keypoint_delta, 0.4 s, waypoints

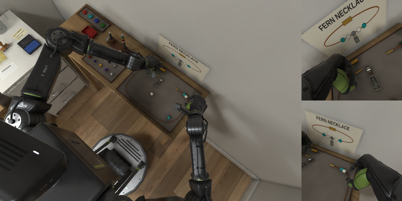R 185 836 263, -20 91 35, 64 -14 75, 14, tips 15 26 124, 15 67 125, 6 43 75, -10 40 66, -22 39 60. L 17 872 444, 10 99 -10, -67 -1 -74, 6, tips 17 -32 106, 18 -62 107, 6 -43 74, -10 -40 66, -22 -39 60. Base. Camera 1795, -1 95 30, 100 1 0

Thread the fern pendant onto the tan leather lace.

R500500500503499503497500496t500500500i500500500m500500500r500500500l500500500 L493522505505499499501499513t500501500i500501500m499500500r500500500l500500500 B500500500
